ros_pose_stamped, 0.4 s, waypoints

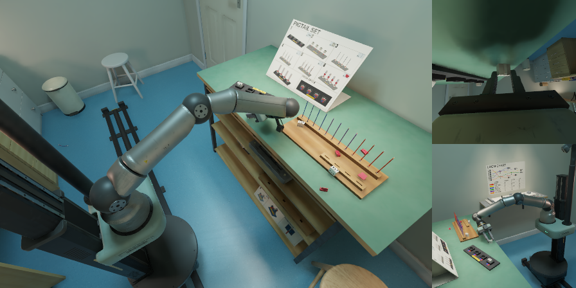R 689 143 27, -18 77 -61, -97 -23 0, 29. Base. Camera 224 -435 697, 26 58 -77, 87 -49 -8
pose: {position: {x: 0.6887, y: 0.1427, z: 0.0275}, orientation: {x: -0.702, y: 0.557, z: 0.346, w: 0.277}}
gripper: {position: 0.0291}
base: {forward: 0.0000, left: 0.0000, turn_left: 0.000}

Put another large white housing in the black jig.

pose: {position: {x: 0.7011, y: 0.1481, z: 0.0543}, orientation: {x: -0.676, y: 0.564, z: 0.351, w: 0.318}}
gripper: {position: 0.0004}
